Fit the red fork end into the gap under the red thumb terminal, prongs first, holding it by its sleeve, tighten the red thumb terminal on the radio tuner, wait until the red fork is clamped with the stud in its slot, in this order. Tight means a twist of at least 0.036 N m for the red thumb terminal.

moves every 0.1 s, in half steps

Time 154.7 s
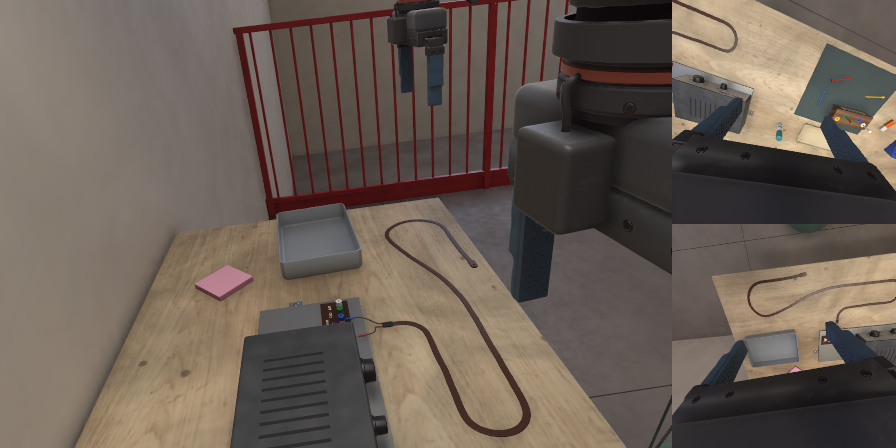C526 R529541441500600500522500402110e607475541 L528545294500600500522500402110e626509216

R502498499500500500460 L502498499500500500460
R500498494500510500460 L506500508500490500460
R493500486500528500460 L510502523500476500460
R485502471500544500460 L518510544500460500460
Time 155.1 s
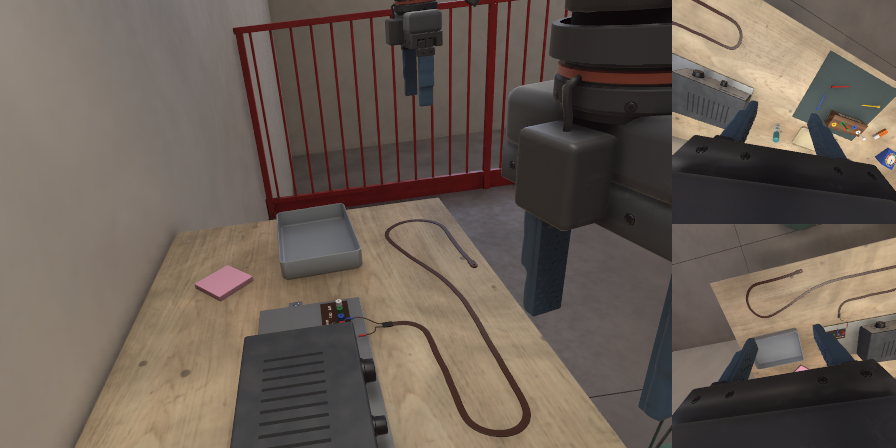C526 R527542439500600500508500400067e607472539 L529545298500600500534500406060e625508216

R477506455500554500460 L524518566500448500460e476482523
R466510440500566500460e451454419 L529528588500438500461e467478531
R460516430499574502477e425488431 L534536606500432500500e457476538
R458522425499580502500e416500433 L534546614502428501500e451478545
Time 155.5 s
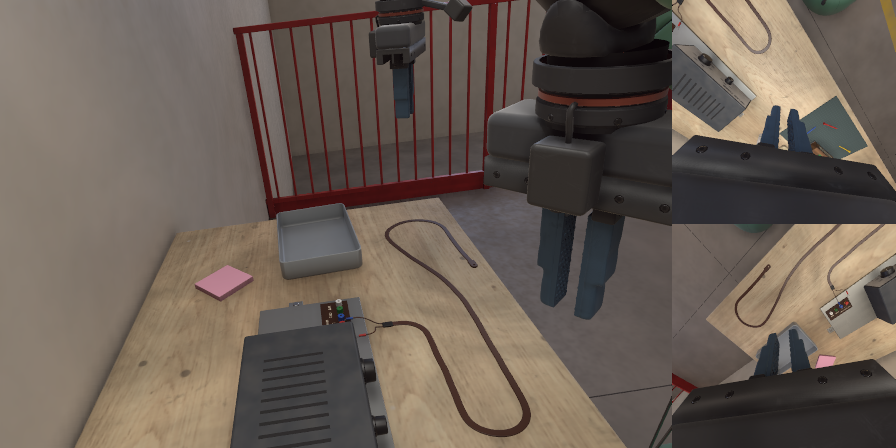C526 R520545425500600500457500410015e598465525 L535553318500600500574499432012e620503222

R454528422500586500500e418492417 L533554626504420499500e443478553
R456534422500588500500e424488410 L530560623509418498500e440484555
R459542419499592502500e434480398 L526566622515414498500e438494554
R460548422499596502500e436486397 L518570622521412497500e441504551
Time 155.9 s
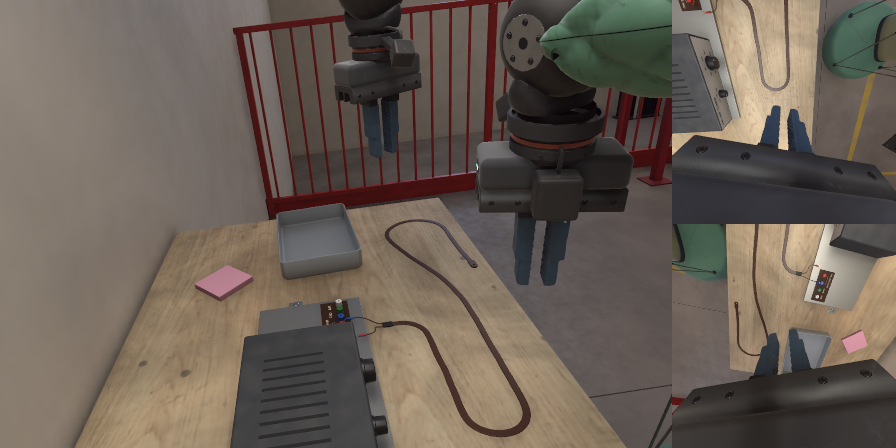C526 R509554408501600501410501457015e584461506 L540567346500600507599500489012e608498233

R465550429499592502500e425524429 L507568609525416500500e449506545
R469554436499588502500e414558459 L494566602528418503500e459494545
R474558450499580502500e416568474 L483560591529424509500e466490543
R480558458499576502500e423570478 L477554579528430513500e467494541
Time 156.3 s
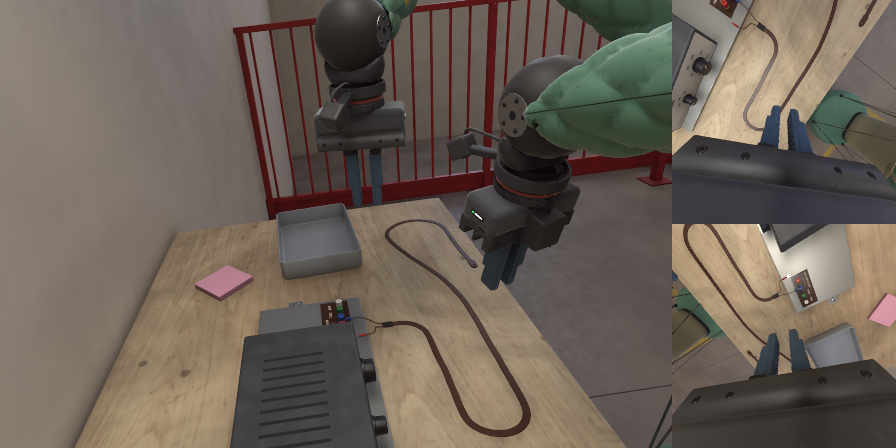C526 R503567395501600501402501521015e570468496 L538582366487596523588501548012e599495244

R485554461499570502500e431568480 L475548566525436517500
R490552466499564502500e440564482 L467540554522440518500
R491552471499562502500e446562484 L466536545522444520500e460510543
R492552473499560502500e449562483 L463536540519446523500e444564523
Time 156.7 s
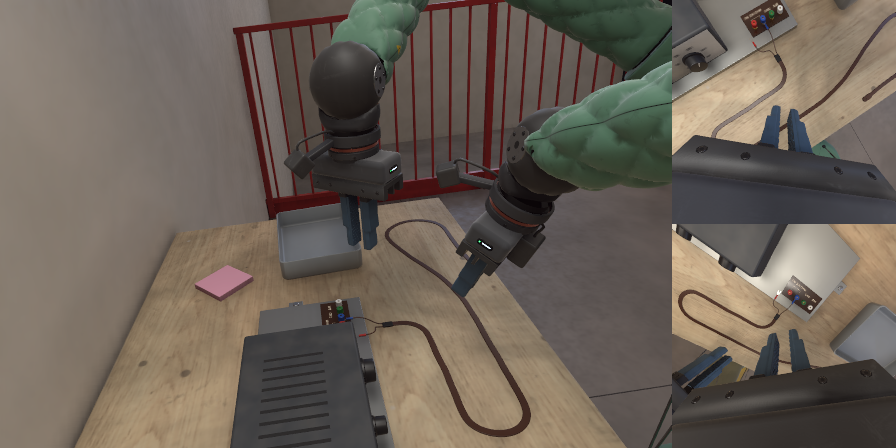C526 R500579388500600500424500565015e559480493 L531592378463589527559500581012e593491254

R492556473499560502500e451564483 L454536535516444527500e430604517
R494560476500562500500e453566484 L447534530515442531500e429596535
R497564479500566500500e455568484 L443532527512438534500e431574560
R499560481499564502500e458564485 L443526527509440537500e432562579
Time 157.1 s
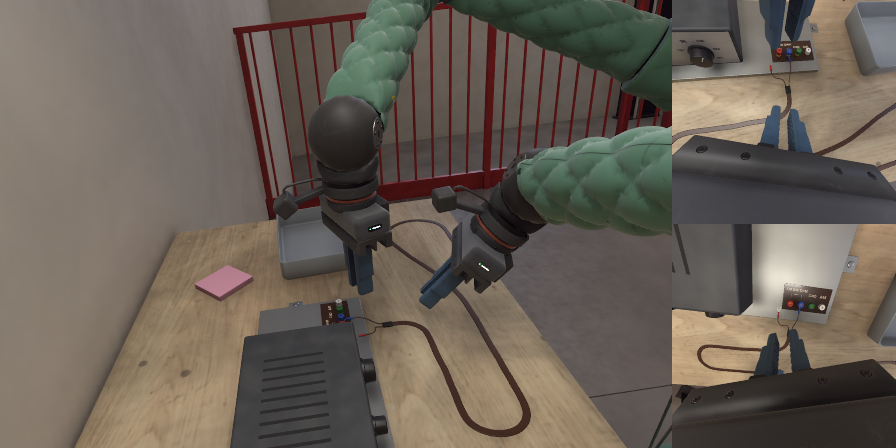C526 R498593383500600501462500592015e550493491 L519600385436576512518500598012e578508262

R502552486499556502500e464558487 L449518520505448536500e440552579
R503546488500546500500e471552486 L456514511502456533500e447544575
R504534491500530500500e476542488 L466508505499472527500e465534557
R502524492e482534489 L474504504499486520500e476524535
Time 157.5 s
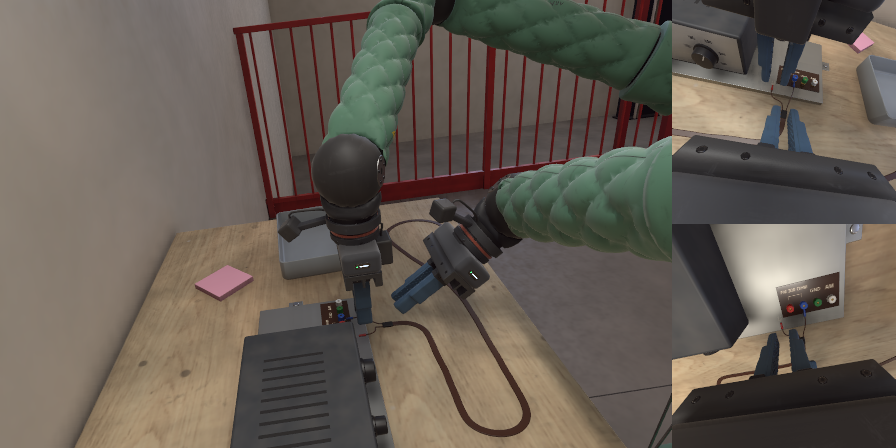C526 R498602381500600500490500599015e545502490 L511603388422562494492500600012e568516278

R503512495e486524490 L485502500499496512500
R503506497500500500500e488520491 L494500500
R502500499
hold
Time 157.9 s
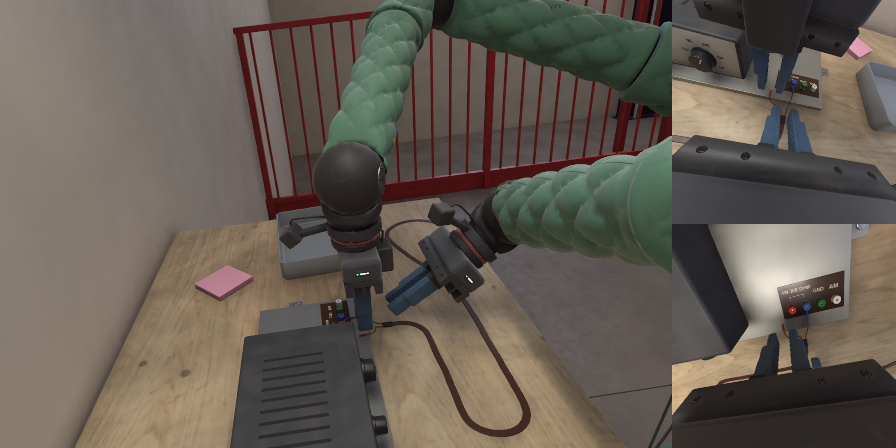C526 R498605381500600500491500600015e544503490 L508604388419558492491500600012e567517280

hold
hold
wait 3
R505494497 L505494497
hold
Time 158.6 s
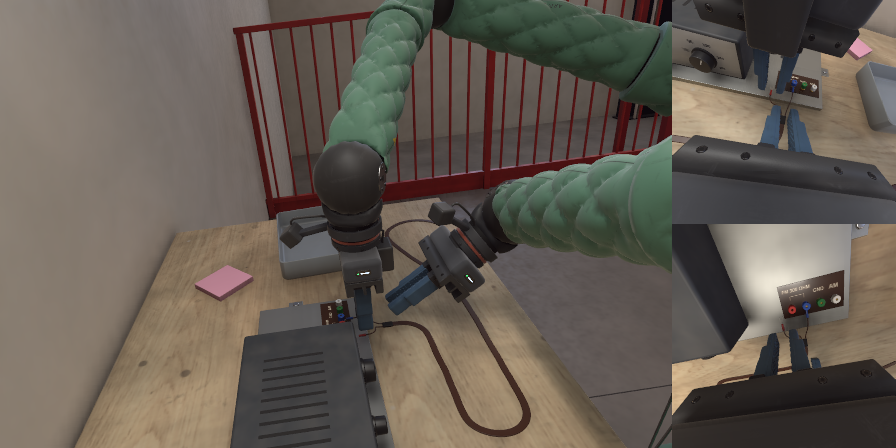C526 R498604381500600500491500600015e544503490 L508604388419558492491500600012e567517280

hold
R502496499
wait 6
R502506499
R502516499
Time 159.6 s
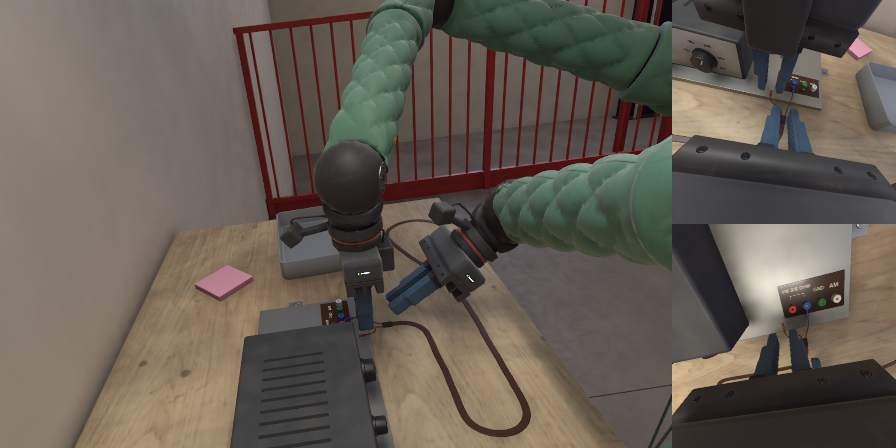C526 R498605381500600500491500600015e544503489 L508604388419558492491500600012e567517280

R502520499499500502500
R502518499e487526495
R502514499e487528495
R502510501
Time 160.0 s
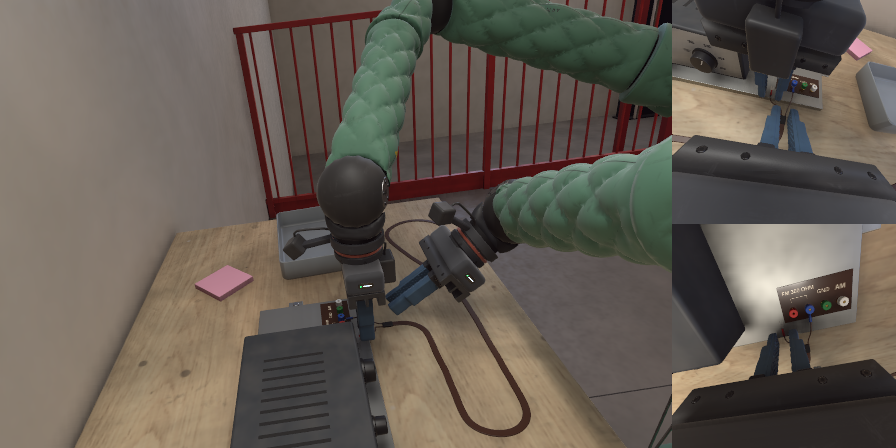C526 R498609381500600500491500600015e543506489 L508604388419558492491500600012e567517280

R502506499
R502502499
hold
R502498499500500500484
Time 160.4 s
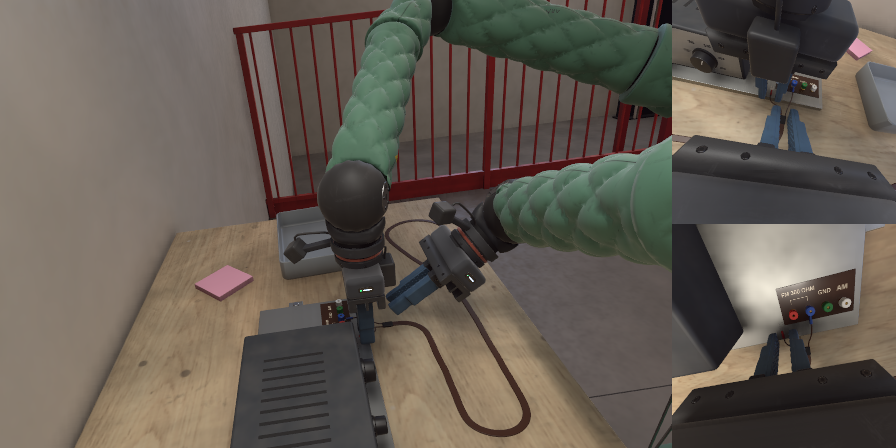C526 R498611381500600500491500600015e543507489 L508604388419558492491500600012e567517280

hold
hold
hold
hold
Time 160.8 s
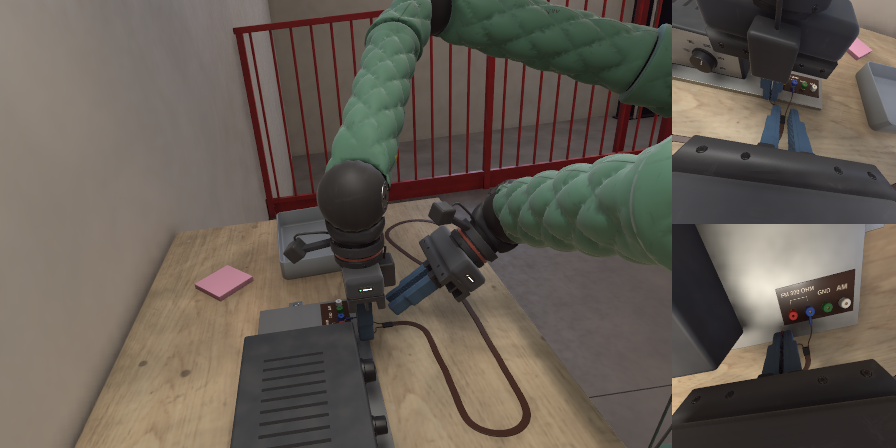C526 R498611381500600500491500600002e543507489 L508604388419558492491500600012e567517280

hold
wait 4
R502496499
R504492501498500501500
R505488505
